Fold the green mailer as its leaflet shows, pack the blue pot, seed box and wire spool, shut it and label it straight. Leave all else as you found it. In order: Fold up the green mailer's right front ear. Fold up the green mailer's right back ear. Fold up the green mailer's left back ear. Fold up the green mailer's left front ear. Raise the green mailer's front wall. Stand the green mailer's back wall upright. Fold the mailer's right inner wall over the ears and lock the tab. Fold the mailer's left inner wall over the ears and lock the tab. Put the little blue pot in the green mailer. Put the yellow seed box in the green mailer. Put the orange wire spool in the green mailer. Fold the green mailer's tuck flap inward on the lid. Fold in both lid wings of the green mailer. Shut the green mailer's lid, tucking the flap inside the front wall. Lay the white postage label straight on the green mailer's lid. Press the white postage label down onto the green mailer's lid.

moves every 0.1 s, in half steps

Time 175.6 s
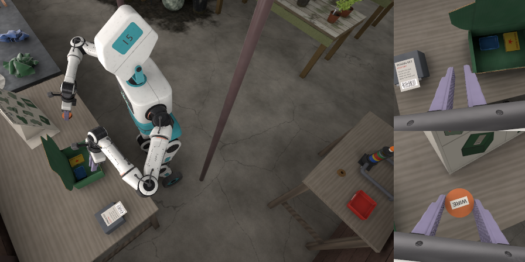C559 R322801450463593493481499598055e346727531 L394767354469593480446500584019e469730321

R561500405499480498500
R560498407499480498500
R560498407498480501500
R561498405498482501500
R559498405499484498500
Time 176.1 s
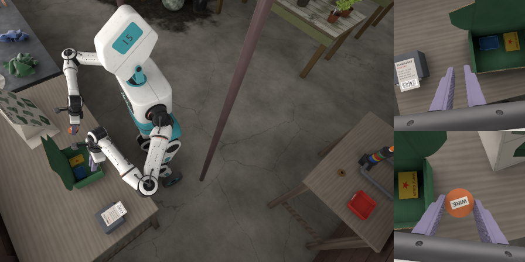C559 R337800426465593487465500594055e340729507 L394767354469593480446500584019e469730321

R560498407500484500500
R559498405498486501500
R559496405498486501500
R557496406500486500500
R557498406500486500500
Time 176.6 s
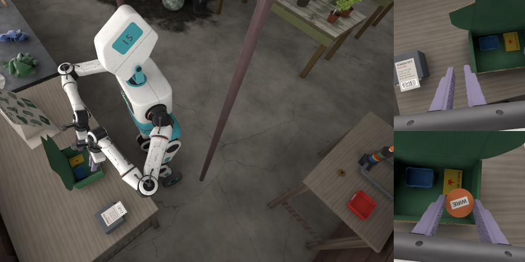C559 R354800400467593483453499588055e343730479 L394767354469593480446500584019e469730321

R556504410498488499500
R542526435498490499500
R523544463
R508534485498498501500
R501512498
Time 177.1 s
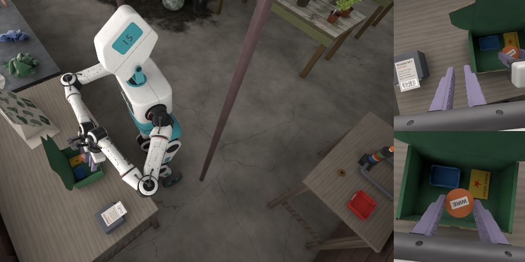C559 R363807385468593480446500584055e350734464 L394767354469593480446500584019e469730321

hold
R500498500
R500504500
R500530500
R500562500
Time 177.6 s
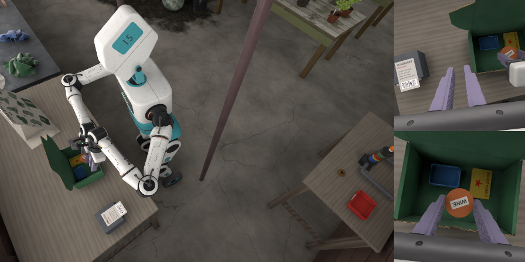C559 R363811385468593480446500584055e350736464 L394767354469593480446500584019e469730321

R502580499
R502580499
R500566500
R500546500500500500515
R501524502
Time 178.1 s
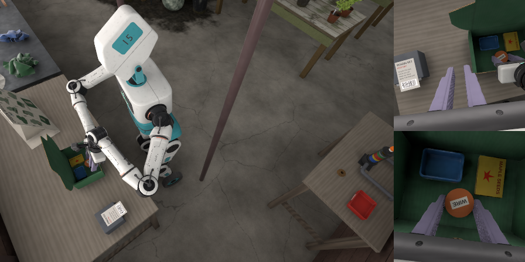C559 R363829385468593480446500584055e353745463 L394767354469593480446500584019e469730321

hold
R500500500
hold
hold
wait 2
R500468500500500500497 L491496505
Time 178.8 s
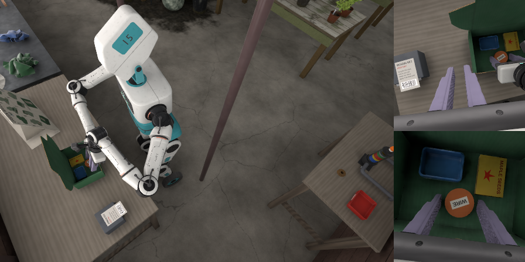C559 R363829385468593480446500584070e353746463 L394767354469593480446500584019e469730321

R500434500500500500493 L482490509500500500497
R498412501 L475486513e468484505
R499402502500500500489 L469484517e466472505
R489402513499504498500 L464482518500500500500e464464506
R476408527501510496500 L464482518500500500496e461464509
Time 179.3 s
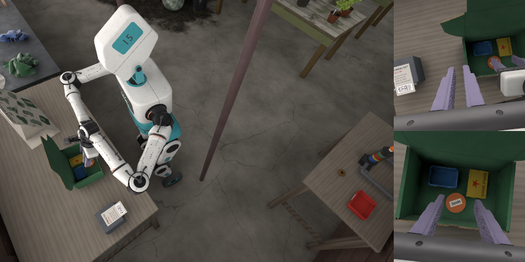C559 R362803387469593480448501586059e349733466 L386763358469593480446500584012e460724323

R463422545500516492500e488474518 L462480519502500499500e459472511
R452438561497522490495e470474566 L462480519502500499488e457480516
R446448569497524488500e470472579 L462480519e462478514
R444446569497526488497 L462480521e467468515
R443448565498530486500 L464480518500500500500e465470518
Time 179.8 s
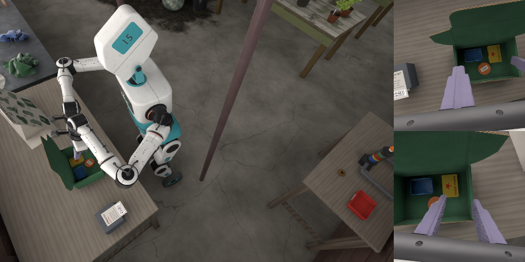C559 R350787402474595483466507594051e342725484 L376758363470593481446500584000e449717327

R440450560498534484500 L463480516
R438456548499542482500 L462482519
R441462533499550480496 L462482519502500499500
R445468517499554480500 L463482516
R448476508499554480500 L462482514
